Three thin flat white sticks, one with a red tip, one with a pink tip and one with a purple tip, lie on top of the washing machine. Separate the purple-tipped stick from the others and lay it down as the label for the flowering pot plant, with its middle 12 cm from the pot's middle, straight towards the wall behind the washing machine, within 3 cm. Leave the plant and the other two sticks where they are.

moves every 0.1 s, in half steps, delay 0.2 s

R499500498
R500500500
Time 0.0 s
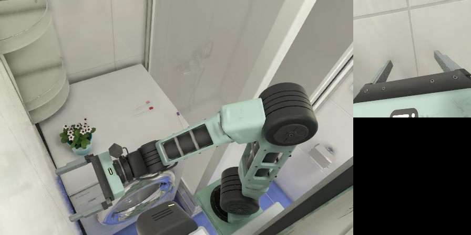C551 R456659307412507453453492588110e571598331

R496504509501504498500
R489514528500508494500
R482524549501514489500
R477534567501518487500
R477542587501524483500
R478552608500530479500
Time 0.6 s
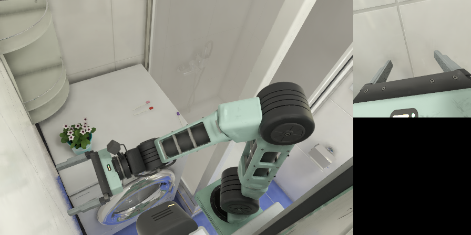C551 R453662313410511458457494590110e569598332

R481560626499534475500
R489566640499538473500e470506527
R504574657496542470500e472508535
R520580669493546469500e474508540
R538582672493548467500e475510544
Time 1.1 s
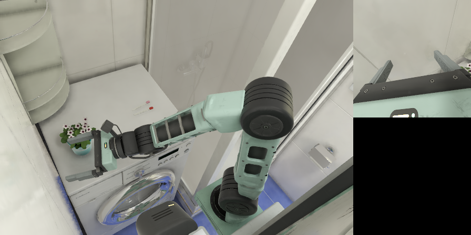C551 R448679347406532488487500599110e560600338

R557586675490550465500e479510550
R576588674488552466500e483514557
R594586665486552466500e489516559
R611584652485552467500e496516561
R623580636483552467500e503516562
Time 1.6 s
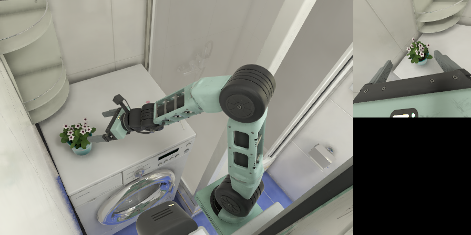C551 R459700390421557520528506596110e555603350

R634576623481550470500
R637570603480548472500
R638564586480546474500
R631556567481542478500
R625550552480538481500
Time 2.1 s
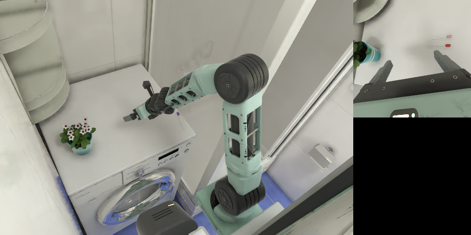C551 R491722426455581537570506571110e556607367

R612542537483534482500
R596534525486528485500
R579526515487524489500
R563520509490518493500
R545514504494512493500
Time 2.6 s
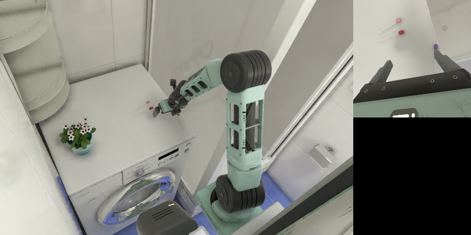C551 R525736441484593532591502541110e564613381

R525506501497508497500
R508502500
hold
R499498498
hold
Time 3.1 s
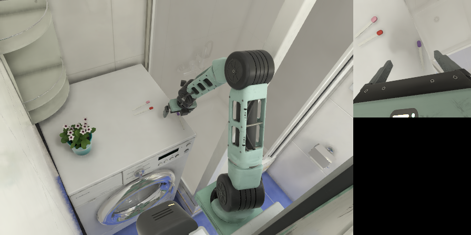C551 R533739442489595529594500533110e566614382

hold
hold
R499496496
hold
R499496496
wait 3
R502506499500500500460
R505514503499502498460
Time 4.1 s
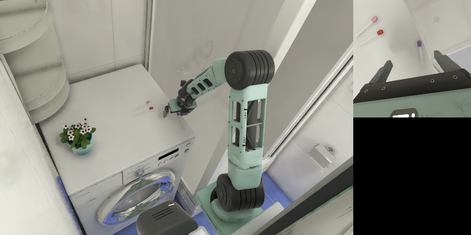C551 R533738442489595529594500533110e566613382

R508522506499502498460e500514521
R511524511500502500500e503518526
R514526515
R514528515500502500460
R514526515500502500460
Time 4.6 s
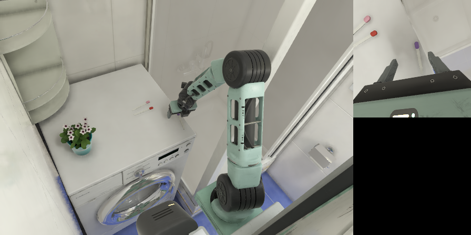C551 R535744444490595529595500532070e565616386

R513524511500502500460
R508518506500502500460
R503512503500502500476
R502508501
R502506499
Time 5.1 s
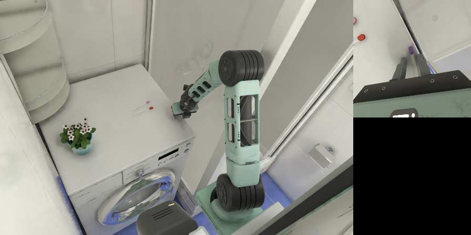C551 R538750448491595529595500530028e564621392

hold
hold
R499502498502500499472
hold
R499502498
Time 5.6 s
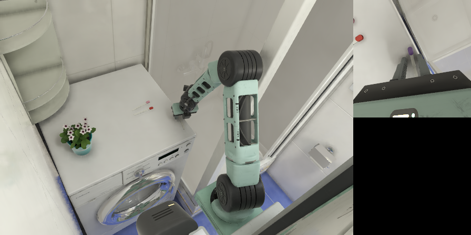C551 R538751448491595529595500530015e563622393

hold
R499500498
R498486499
R493468498
R484456496
R478456494
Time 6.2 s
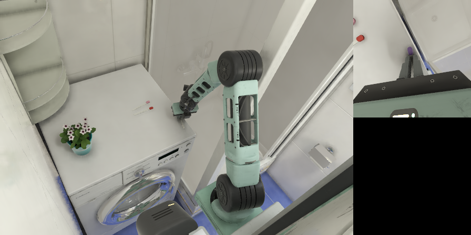C551 R538750448491595529595500530008e563621392

R484472494
R495488497
R499498498
hold
R495498497
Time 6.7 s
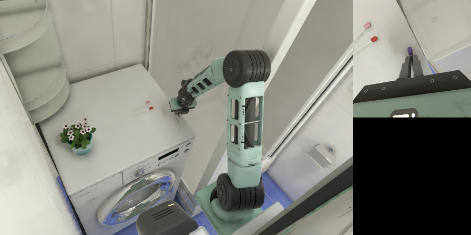C551 R535743447491595529595500530008e566617388

R472498495
R443496495
R415496493
R396494494
R390492493
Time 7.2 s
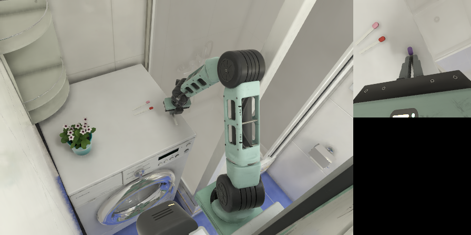C551 R526742447491595529595500530008e562618388

R386492492
R388492494501502502500
R390492493
R390490493
R388492494
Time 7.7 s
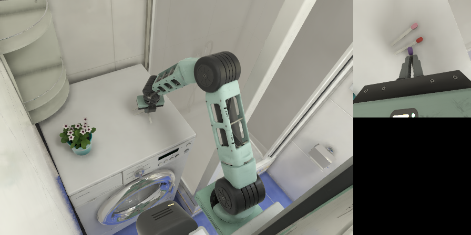C551 R493741445491595529596500529008e544624388

R390492491
R389492489
R389494489
R391498489
R389500483501502502500
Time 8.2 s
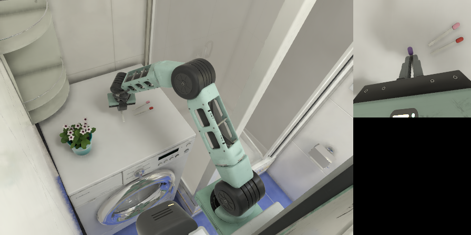C551 R466739443491595529596500529008e532632388

R391502481e440566502
R392506476e440574500
R397512473
R401522465
R411530463
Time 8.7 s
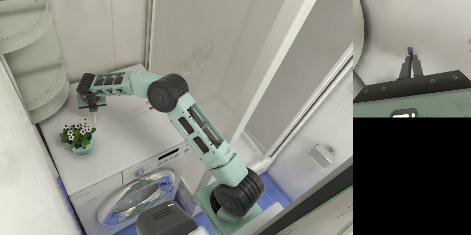C551 R434741437491595529596500528008e512653387

R430532465
R450528468
R468522476
R483516482
R491508490
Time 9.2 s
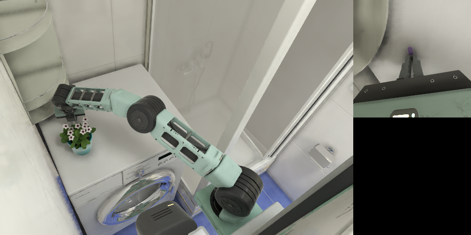C551 R417749428491595529596500528008e499671381

R494504493
hold
hold
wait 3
R504498499
hold
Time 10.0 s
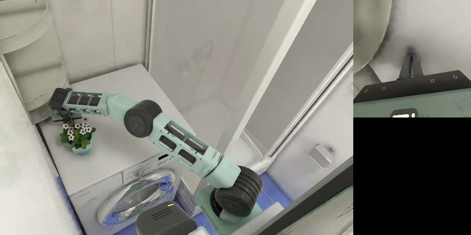C551 R415751427491595529596501528008e498673380

hold
hold
R502498499500500500521
hold
hold
hold
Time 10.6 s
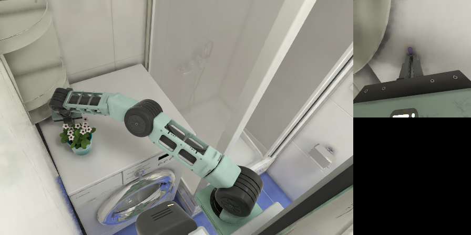C551 R416751427491595529596501528008e498673380

hold
hold
R501484498
R503460495
R504434493500500500540
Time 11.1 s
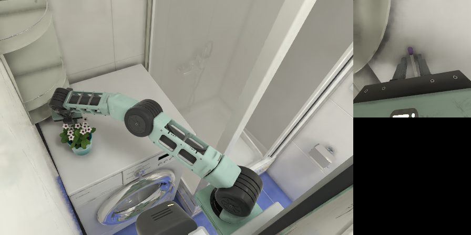C551 R416750427491595529596501528029e498672380

R506412490500500500540
R505400488500500500540
R507400488499500498540
R507416490499500498540
R504434493500500500540
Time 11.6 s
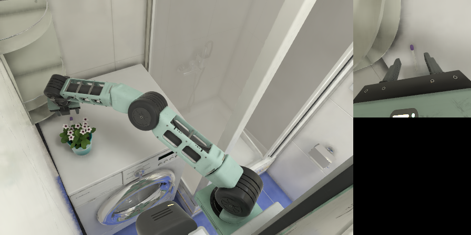C551 R417728424491595529596500528069e502660379

R503458495500500500540
R501482498500500500512
hold
hold
hold
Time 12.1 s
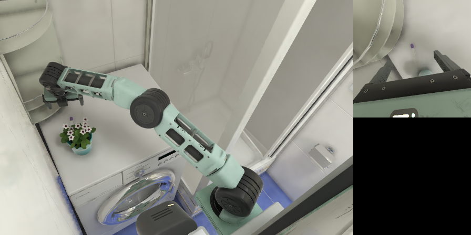C551 R417718424491595529596500528109e503656377

R501498498
hold
hold
hold
hold
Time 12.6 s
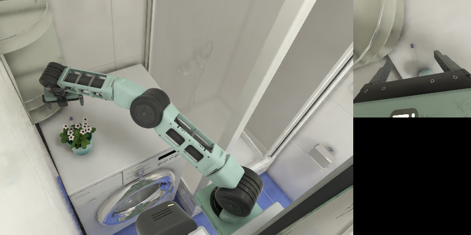C551 R417718424491595529596500528110e503656377

hold
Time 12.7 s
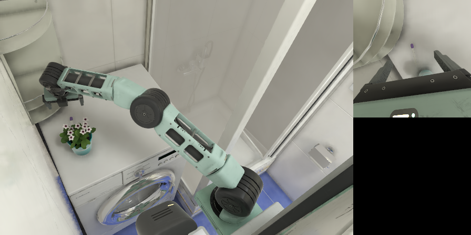C551 R417718424491595529596500528110e503656377

hold
hold
R501498498
hold
hold
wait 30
done
